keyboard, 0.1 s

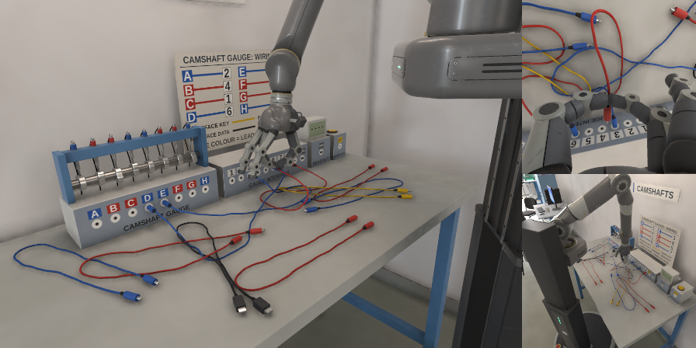R 34 304 935, -9 99 -9, -86 -12 -49, 0, tips 0 -13 158, 30 95 176, 0 7 161, -30 95 176. Base. Camera 1255, -1 33 95, 100 4 0

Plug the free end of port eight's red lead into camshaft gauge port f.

> a19 f2 s15 q2
